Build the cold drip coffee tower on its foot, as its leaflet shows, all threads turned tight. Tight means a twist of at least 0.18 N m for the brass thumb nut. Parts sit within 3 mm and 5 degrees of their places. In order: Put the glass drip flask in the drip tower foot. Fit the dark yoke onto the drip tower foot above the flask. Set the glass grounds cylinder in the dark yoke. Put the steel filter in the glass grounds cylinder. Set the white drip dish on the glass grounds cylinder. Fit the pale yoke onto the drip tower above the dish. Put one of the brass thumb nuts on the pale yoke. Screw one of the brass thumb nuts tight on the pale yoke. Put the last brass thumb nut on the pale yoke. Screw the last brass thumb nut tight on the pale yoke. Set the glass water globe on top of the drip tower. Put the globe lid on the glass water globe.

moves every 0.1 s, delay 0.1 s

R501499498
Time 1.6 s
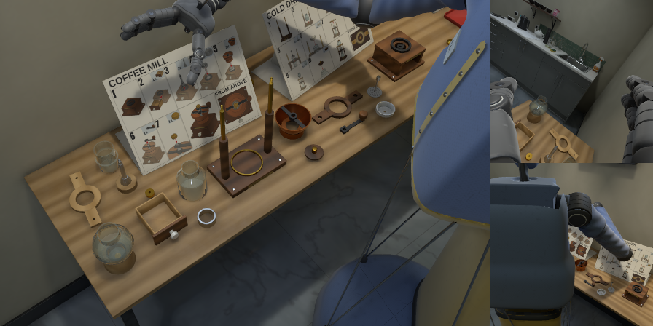C554 R450710480450507414419461544152t500408677i515590678m485590678e589750575

B500502499
B500506497
B500512494
B500518490
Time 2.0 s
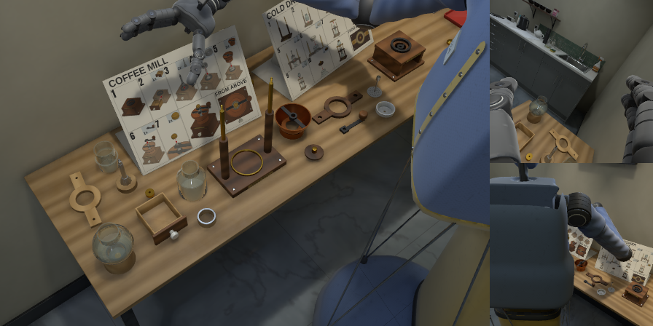C554 R450710479449507414419461544152t500408677i515590678m485590678e590750573

R501498497 B499525487
B499531484
R501498498 B500537481
B500543478
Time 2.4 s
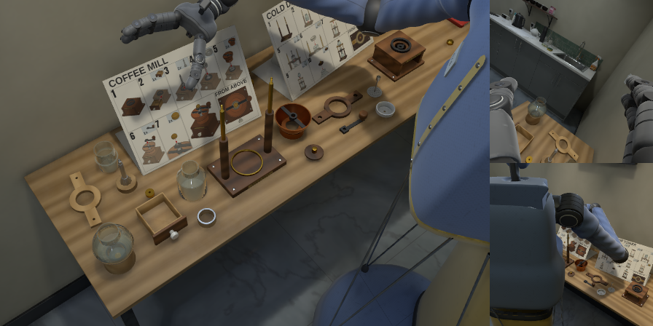C554 R450710475445507416422461548152t500408677i515590678m485590678e594750563

B500548475
B500553473
B500557471
B500562468
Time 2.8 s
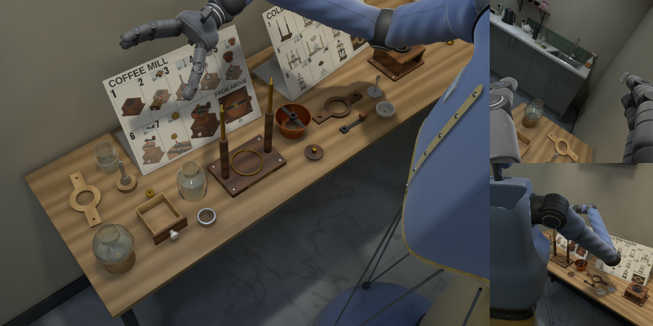C554 R449710469440507420425461553152t500408677i515590678m485590678e598750550

B500565466
B500570464
B500571463
B500573462
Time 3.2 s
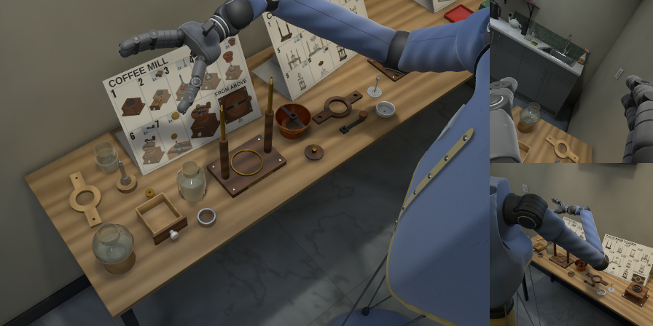C554 R449710460432507427430461560152t500408677i515590678m485590678e605750526

B501576461
B501577460
B501577460
B500578460
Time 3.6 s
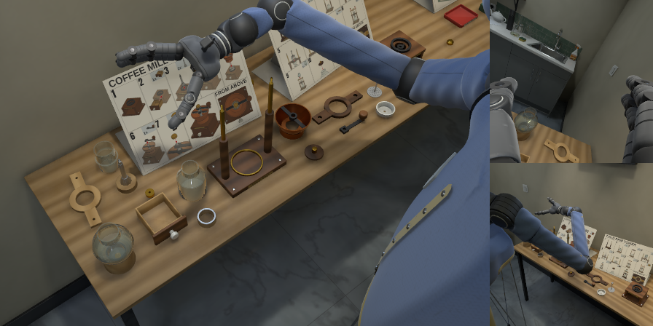C554 R446710450425507435438461568152t500408677i515590678m485590678e609750499

B500577460
B501576461
B501575461
B500571463
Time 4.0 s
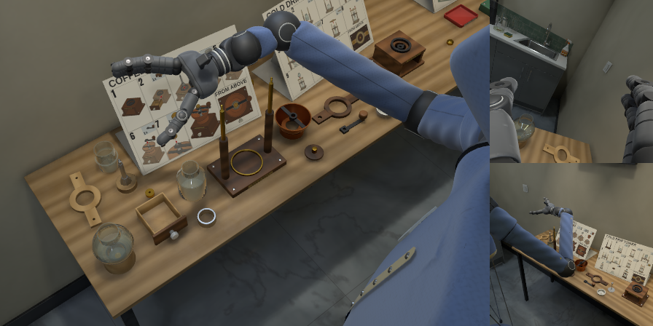C554 R443710440418507444446461574152t500408677i515590678m485590678e610750470

B500570464
B501567465
B500564467
B500560469
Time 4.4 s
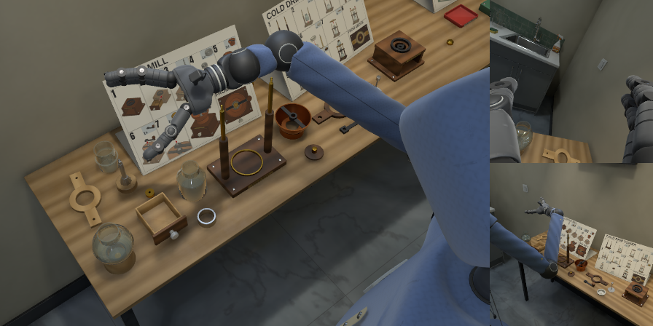C554 R439710432412507453454461580152t500408677i515590678m485590678e608750444

B500555472
B500549475
B500545477
B500540479
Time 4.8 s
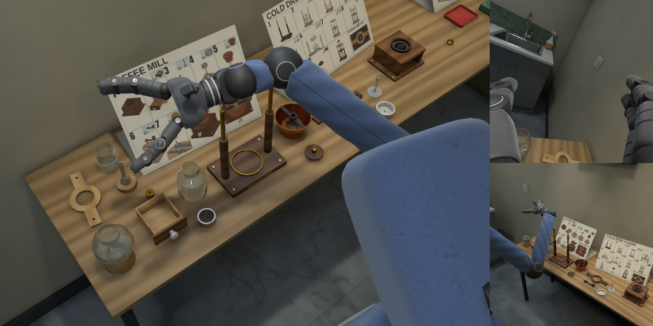C554 R435710426409507460460461583152t500408677i515590678m485590678e605750423

B500534482
B499528485
B499522489
B500516492
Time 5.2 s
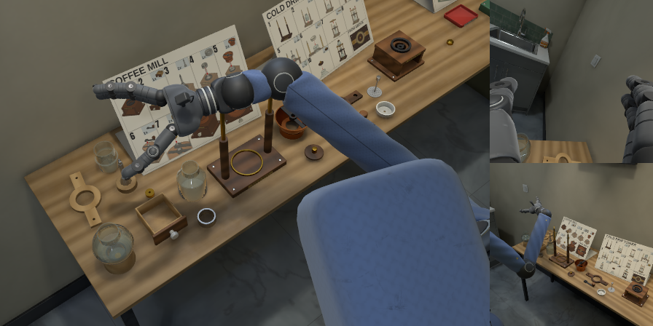C554 R433710422407507464465461585152t500408677i515590678m485590678e602750410

B500509496
hold
hold
hold
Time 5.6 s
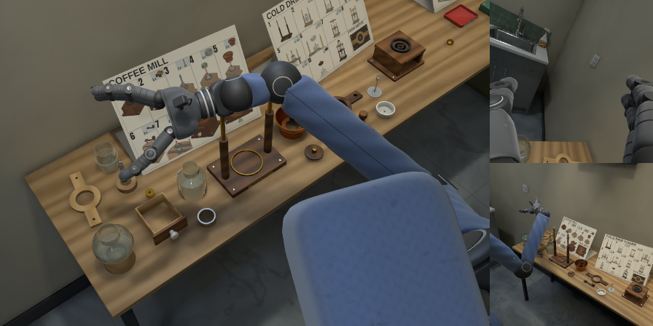C554 R432710421406507465465461585152t500408677i515590678m485590678e601750406

hold
hold
R499500498
R500505498e501506500
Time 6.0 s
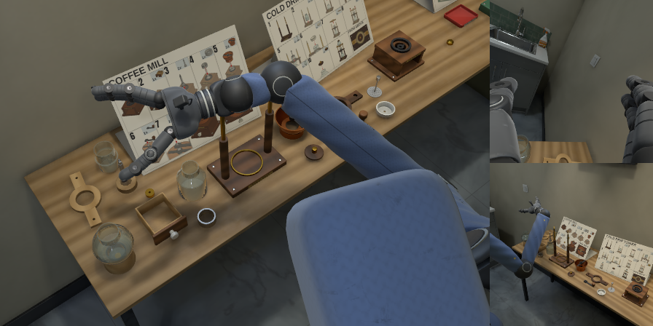C554 R432710421406507465465461585152t500408677i515590678m485590678e601750406

R500513499e501514500
R500520499e501521500
R500525499e502523499
R500527498e502524498
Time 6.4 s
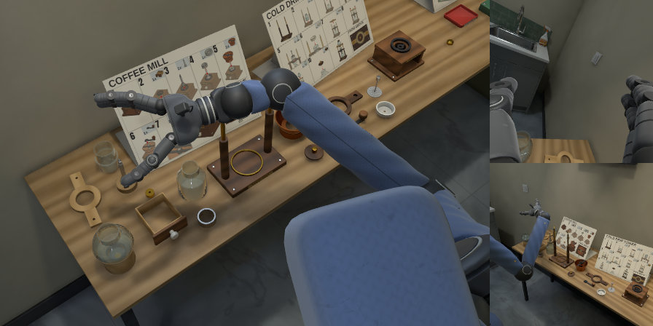C554 R432717421406507465465461585152t500408677i515590678m485590678e601755406

R500522498e501522499
R500519498e501521500
R499519498e501520501
R499521498e501521500
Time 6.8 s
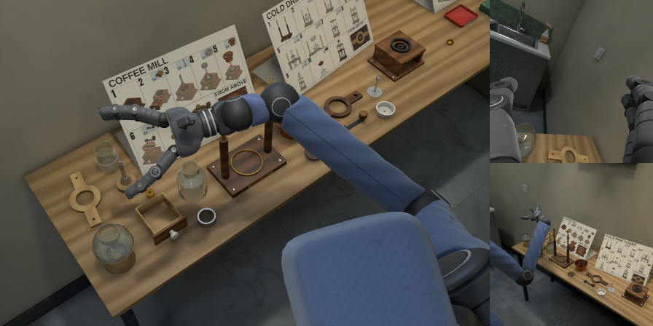C554 R432727421406507465465461585152t500408677i515590678m485590678e601765405

R500518499e501520500
R500514498e500519502
R500506498e500512503
hold
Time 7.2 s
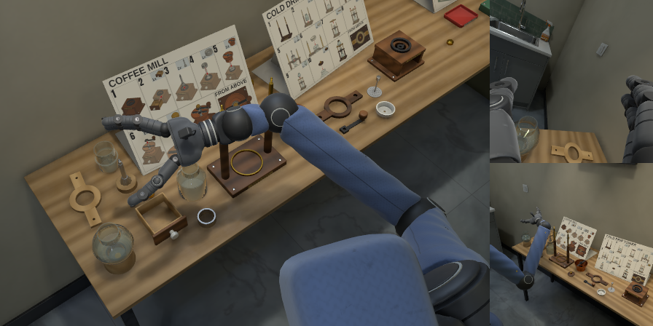C554 R432734421406507465465461585152t500408677i515590678m485590678e601773406

hold
hold
hold
R501501500505500500500t500503500i500497500m500497500
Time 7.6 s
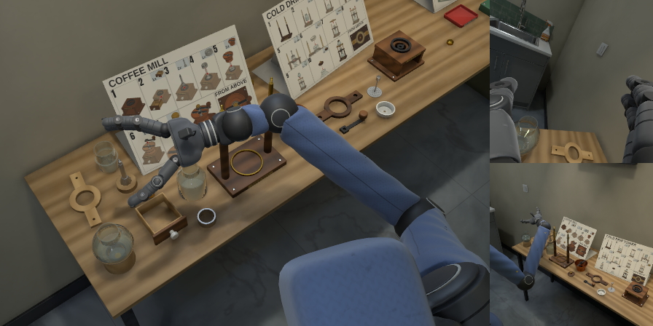C554 R432734421406507465465461585152t500408677i515590678m485590678e601774406

R503502501510501500500t500512500i500489500m500489500
R505503503518501499500i500489500m500489500
R507505503525501497500t500510499i500489499m500489499
R508505504532501496500t500508499i500490499m500490499
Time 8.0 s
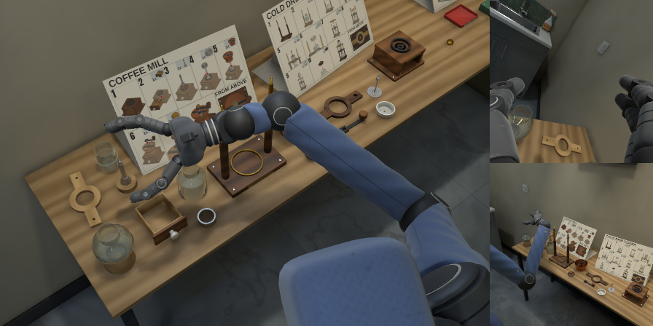C554 R434736423406514468466446577137t500420677i515579679m485579679e603772408

R508506503537500495500t500507500i500489500m500489500
R507505503538499494500t500506500i500488500m500488500
R507505503538498493500t500506500i500488500m500488500
R506504503538496493500t500507500i500488500m500488500
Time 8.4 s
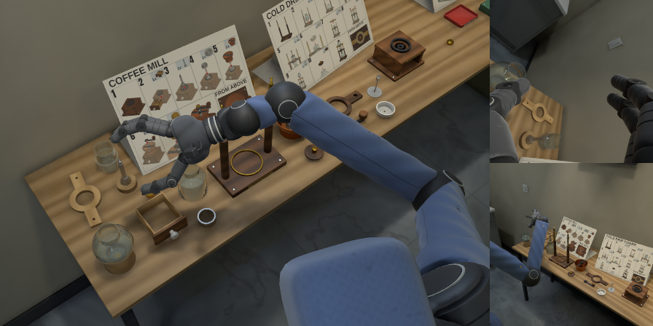C554 R437739425408533480462417540114t500428677i515565678m485565678e609760416

R506504502538494492500t500508500i500488500m500488500
R506505502537494491500t500508500i500488500m500488500
R505505501536493490500t500509500i500488500m500488500
R505505501536491489500t500509500i500488500m500488500
